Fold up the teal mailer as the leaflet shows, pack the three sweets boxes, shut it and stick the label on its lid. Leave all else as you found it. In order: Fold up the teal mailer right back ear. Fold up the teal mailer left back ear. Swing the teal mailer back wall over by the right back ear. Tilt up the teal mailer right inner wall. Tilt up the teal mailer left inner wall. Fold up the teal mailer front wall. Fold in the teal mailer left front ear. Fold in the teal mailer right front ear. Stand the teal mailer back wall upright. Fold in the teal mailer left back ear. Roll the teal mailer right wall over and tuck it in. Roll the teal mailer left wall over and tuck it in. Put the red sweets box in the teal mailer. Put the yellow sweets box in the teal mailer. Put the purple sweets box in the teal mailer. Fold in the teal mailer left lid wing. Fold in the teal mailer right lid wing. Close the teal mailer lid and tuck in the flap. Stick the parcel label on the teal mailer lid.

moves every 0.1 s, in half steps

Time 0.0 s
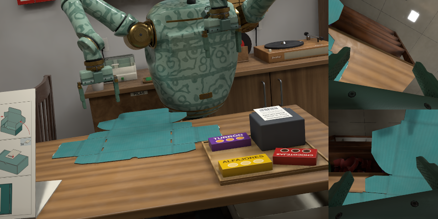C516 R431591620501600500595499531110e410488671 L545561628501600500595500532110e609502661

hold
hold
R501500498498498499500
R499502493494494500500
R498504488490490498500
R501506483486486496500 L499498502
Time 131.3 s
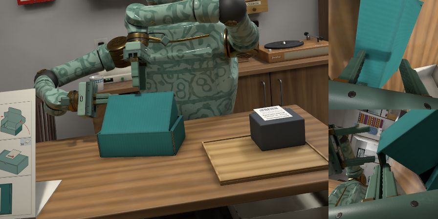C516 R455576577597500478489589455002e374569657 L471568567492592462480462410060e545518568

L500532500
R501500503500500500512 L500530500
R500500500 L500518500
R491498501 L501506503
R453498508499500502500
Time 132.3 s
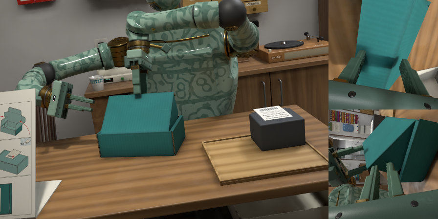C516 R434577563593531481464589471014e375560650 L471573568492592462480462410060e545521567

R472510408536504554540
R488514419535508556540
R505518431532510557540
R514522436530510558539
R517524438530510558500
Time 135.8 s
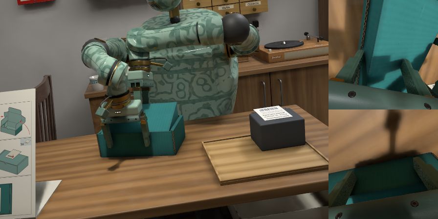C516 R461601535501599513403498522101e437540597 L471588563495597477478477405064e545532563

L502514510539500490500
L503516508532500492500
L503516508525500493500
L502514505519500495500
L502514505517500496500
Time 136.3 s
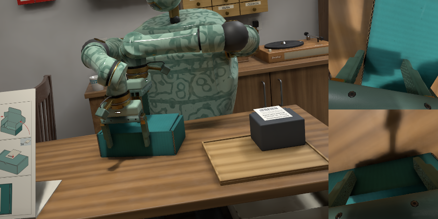C516 R461601535501599514403498522101e437540597 L472591564501600500477501403064e544536562

L502510505510500496500
hold
hold
R463468506 L513472516
R425438512 L526442531
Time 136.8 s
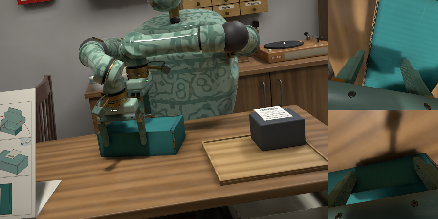C516 R456597536501599514402498522101e436539597 L474588566502600503477504403064e544537562

R406416521 L543422538
R411416530 L556422537
R412416533500500500500e445440538 L567422532
R418422530 L564426529
R448450521 L542452520
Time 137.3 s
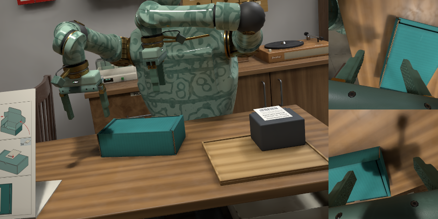C516 R433576542501599513403498522101e420524606 L488569574501600503477503403064e557525563

R481482509 L518482510
L504498502
hold
hold
hold
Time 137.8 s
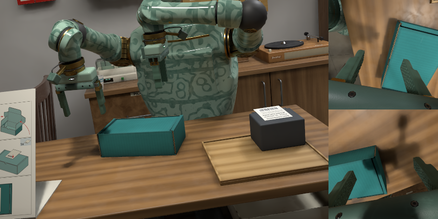C516 R432575543501599514403498522101e419523607 L488568575502600504477504403064e558524563

R501498503
L502498501
R499498502
hold
hold
hold
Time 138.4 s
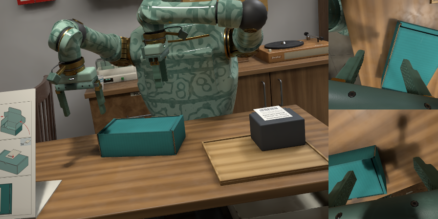C516 R432575543501599514403498522101e419523607 L489568575502600504477504403064e558524563

B499498502
B498493509
B495485518
B492477528
B490469538
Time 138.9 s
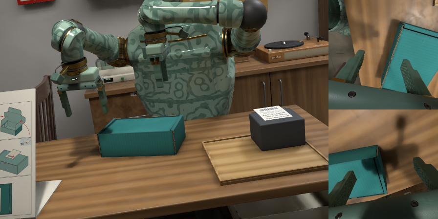C516 R434576542500599514402498518101e418523606 L489568577502600504482504402064e559524569

B488462546
B487456553
B485451559
B484447564
B484445567
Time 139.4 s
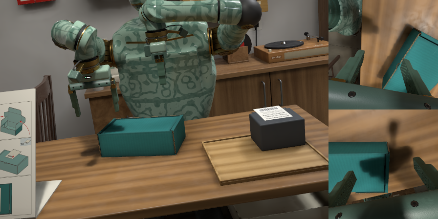C516 R443576542497599514400498498101e414523602 L490568587501600504501504400064e560524593

B484444568
B484444568
B484445566
B485448563
B485452558
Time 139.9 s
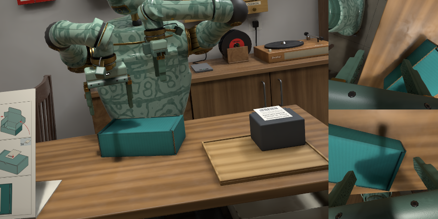C516 R452575544494599513403498474101e411523595 L487568599500600504525504403064e554524621

B487457552
B488463545
B490469537
B492477528
B495485518
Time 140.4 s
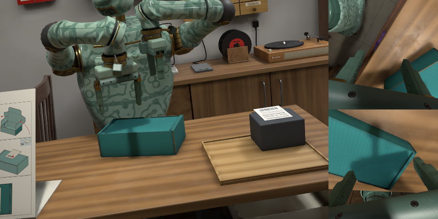C516 R458575547492599512409498460101e409523590 L484568606499600504540504408064e547524638

B498494508
hold
hold
hold
hold
